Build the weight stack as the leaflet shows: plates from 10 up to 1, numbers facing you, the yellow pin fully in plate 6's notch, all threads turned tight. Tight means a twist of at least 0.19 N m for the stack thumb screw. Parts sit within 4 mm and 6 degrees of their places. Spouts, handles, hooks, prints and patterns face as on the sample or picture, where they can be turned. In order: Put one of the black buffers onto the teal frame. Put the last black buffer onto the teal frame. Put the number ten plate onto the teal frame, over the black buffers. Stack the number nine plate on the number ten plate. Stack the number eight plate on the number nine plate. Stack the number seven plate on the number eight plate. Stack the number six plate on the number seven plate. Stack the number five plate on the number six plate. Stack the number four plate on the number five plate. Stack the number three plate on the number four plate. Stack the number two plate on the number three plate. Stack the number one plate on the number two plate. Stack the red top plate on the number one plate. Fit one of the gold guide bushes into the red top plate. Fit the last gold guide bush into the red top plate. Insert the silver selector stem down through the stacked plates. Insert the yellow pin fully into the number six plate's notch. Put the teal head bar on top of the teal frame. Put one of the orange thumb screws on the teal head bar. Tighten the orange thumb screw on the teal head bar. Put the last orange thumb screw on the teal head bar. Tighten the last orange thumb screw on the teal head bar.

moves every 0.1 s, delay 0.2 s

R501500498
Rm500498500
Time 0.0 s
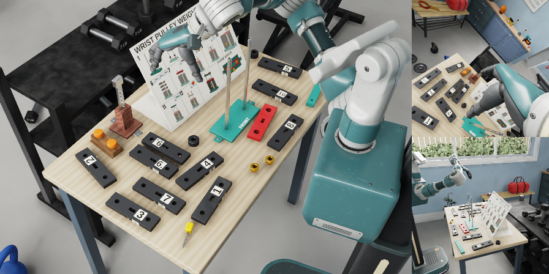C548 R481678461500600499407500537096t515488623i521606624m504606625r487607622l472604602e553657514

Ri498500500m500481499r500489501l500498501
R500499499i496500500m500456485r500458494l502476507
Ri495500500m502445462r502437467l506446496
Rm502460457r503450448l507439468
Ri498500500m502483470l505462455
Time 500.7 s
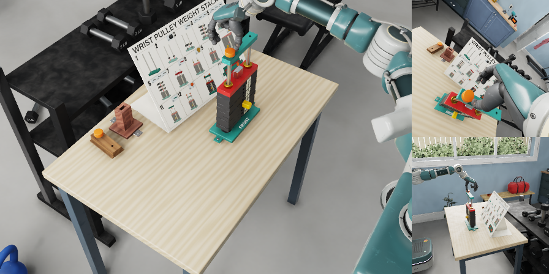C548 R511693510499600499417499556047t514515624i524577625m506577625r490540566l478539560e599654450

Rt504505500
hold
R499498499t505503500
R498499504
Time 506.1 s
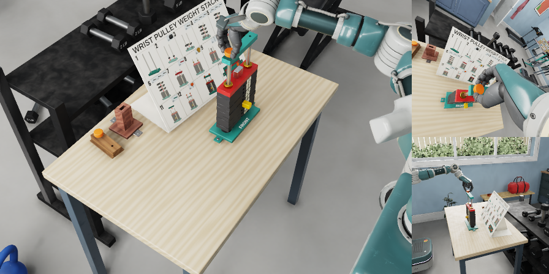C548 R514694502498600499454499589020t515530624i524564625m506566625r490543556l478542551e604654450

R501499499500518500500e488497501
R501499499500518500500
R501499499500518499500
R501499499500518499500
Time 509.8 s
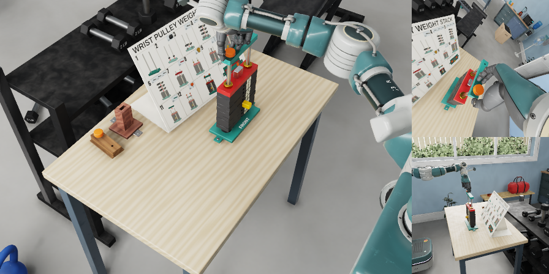C548 R514694503498600501559500581046t515516624i524577625m506577625r490540562l479539557e576652448

Rr500501501
Rr500501501
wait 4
R501499498500499500500
R501499498500494500500
R501499498500489500500
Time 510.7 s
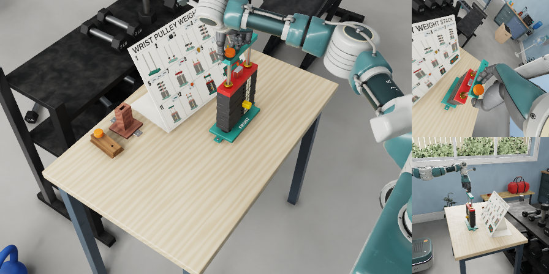C548 R513694503498600501559500581046t515516624i524577625m506577625r490540566l478539560e577652448

R501499499500485500500
R500499499500482500500e517498503
R500499498500481500500
R500499498500480500500
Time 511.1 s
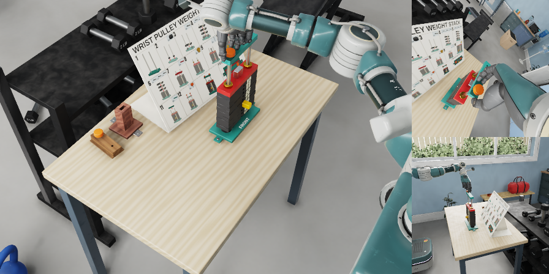C548 R514694503498600500544501590046t515516624i524577625m506577625r490540566l478539560e583652449

R500499498500480500500
R501499498500481500500
R501499498500481500500
R501499498501481501500
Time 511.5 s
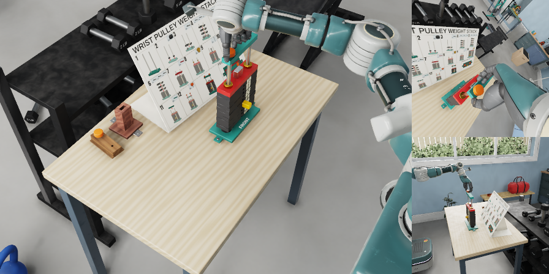C548 R513694503499600500513500599046t515516624i524577625m506577625r490540566l478539560e590652450

R500499499501481501500
R501499499500481500500
R500499498500481500500
R500499498500480500500
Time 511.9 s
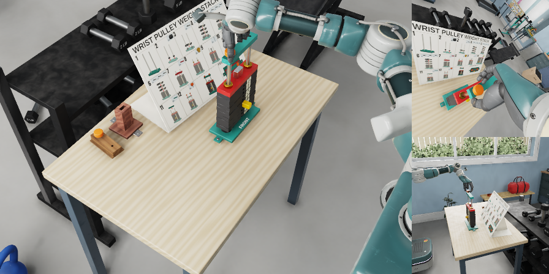C548 R513694503498600500489500599046t515516624i524577625m506577625r490540566l478539560e597653450

R500499498500480500500
R501499499500481501500
R501499499500481501500e510499500
R501499498500481500500
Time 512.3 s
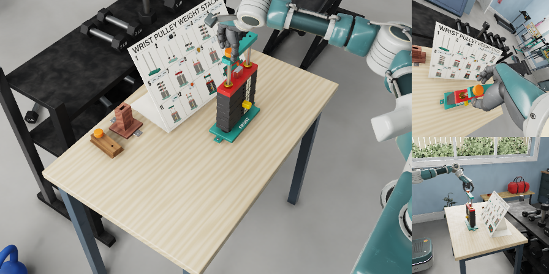C548 R513693503499600500461500592046t515516624i524577625m506577625r490540566l478539560e603654450

R500499498500481500500
R500499498500481500500
R500499499500481500500
R500499499500481501500
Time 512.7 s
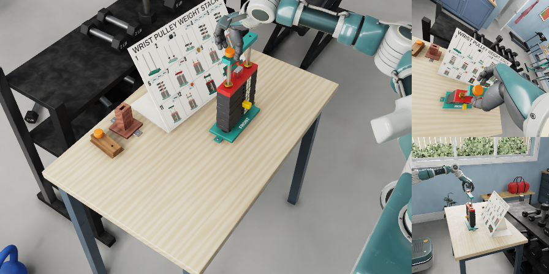C548 R514694503499600499437500578046t515516624i524577625m506577625r490540566l478539560e606654450

R501499498500484501500
R501499498501487500500
R501498498501493500500
R500499498
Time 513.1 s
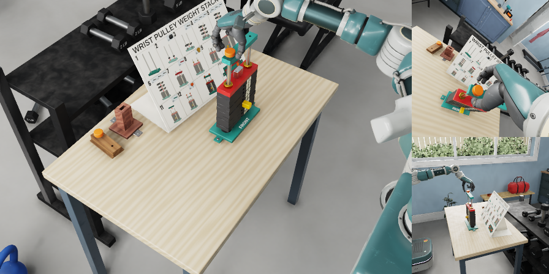C548 R514693503498600499420499560046t515516624i524577625m506577625r490540566l478539560e607655450

hold
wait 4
R499499499
R498498500
R497498501
